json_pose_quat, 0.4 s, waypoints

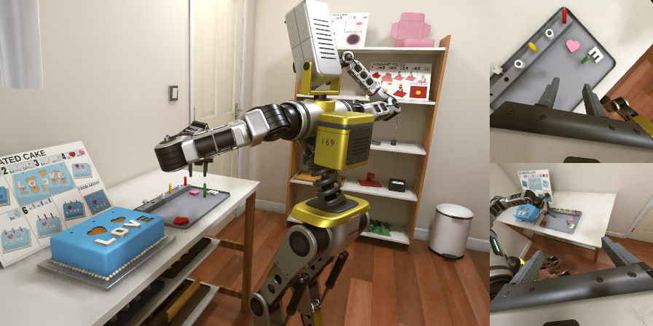R 303 -279 486, 40 67 -62, 83 -55 -5, 110. L 441 214 139, 35 -22 -91, -52 -85 0, 45. Base. Camera -621 931 527, 71 -65 -26, -67 -74 4
{"right": {"position": [0.303, -0.279, 0.486], "rotation": [0.225, -0.798, -0.418, -0.371], "gripper": 0.110}, "left": {"position": [0.441, 0.214, 0.139], "rotation": [0.058, 0.941, -0.265, 0.204], "gripper": 0.045}, "base": [0.000, 0.000, 0.000]}

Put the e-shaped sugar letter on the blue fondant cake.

{"left": {"position": [0.493, 0.108, 0.088], "rotation": [0.098, 0.864, -0.462, 0.175]}}
